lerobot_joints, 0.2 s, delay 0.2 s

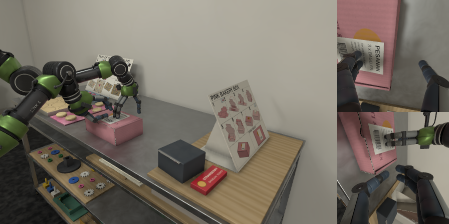R joints -24 -2 126 -5 -105 13, 540 -62 155, 86 13 -50, 50 8 87, 14, tips 0 -16 145, 12 14 146, -12 15 146. L joints -19 38 65 -16 -73 -152, 696 32 83, -10 -2 -99, 98 15 -11, 124, tips 0 68 146, 12 -73 144, -12 -73 144. Torso joints 613. Base. Camera 190 -832 463, 62 70 -35, 76 -65 2
{"right_j1.pos": -24.1, "right_j2.pos": -1.7, "right_j3.pos": 125.6, "right_j4.pos": -5.4, "right_j5.pos": -104.6, "right_j6.pos": 13.0, "right_grip.pos": 11, "right_thumb_x.pos": 0.0, "right_thumb_y.pos": -16.1, "right_thumb_z.pos": 145.3, "right_index_x.pos": 11.5, "right_index_y.pos": 14.3, "right_index_z.pos": 146.1, "right_middle_x.pos": -11.5, "right_middle_y.pos": 14.8, "right_middle_z.pos": 146.4, "left_j1.pos": -19.0, "left_j2.pos": 37.7, "left_j3.pos": 65.4, "left_j4.pos": -15.9, "left_j5.pos": -72.9, "left_j6.pos": -151.5, "left_grip.pos": 98, "left_thumb_x.pos": 0.0, "left_thumb_y.pos": 67.6, "left_thumb_z.pos": 145.8, "left_index_x.pos": 11.5, "left_index_y.pos": -73.2, "left_index_z.pos": 144.3, "left_middle_x.pos": -11.5, "left_middle_y.pos": -73.0, "left_middle_z.pos": 144.3, "t1.pos": 613.1, "forward.pos": 0.0, "left.pos": 0.0, "turn_left.pos": 0.0}

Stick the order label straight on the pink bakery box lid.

{"right_j1.pos": -24.0, "right_j2.pos": -1.5, "right_j3.pos": 125.4, "right_j4.pos": -5.4, "right_j5.pos": -104.7, "right_j6.pos": 13.0, "right_grip.pos": 11, "right_thumb_x.pos": 0.0, "right_thumb_y.pos": -16.4, "right_thumb_z.pos": 145.3, "right_index_x.pos": 11.5, "right_index_y.pos": 14.6, "right_index_z.pos": 146.3, "right_middle_x.pos": -11.5, "right_middle_y.pos": 14.9, "right_middle_z.pos": 146.4, "left_j1.pos": -19.8, "left_j2.pos": 34.8, "left_j3.pos": 69.9, "left_j4.pos": -17.5, "left_j5.pos": -72.8, "left_j6.pos": -151.0, "left_grip.pos": 84, "left_thumb_x.pos": 0.0, "left_thumb_y.pos": 67.6, "left_thumb_z.pos": 145.9, "left_index_x.pos": 11.5, "left_index_y.pos": -54.5, "left_index_z.pos": 149.4, "left_middle_x.pos": -11.5, "left_middle_y.pos": -56.7, "left_middle_z.pos": 149.3, "t1.pos": 612.3, "forward.pos": 0.1, "left.pos": -0.1, "turn_left.pos": 0.0}
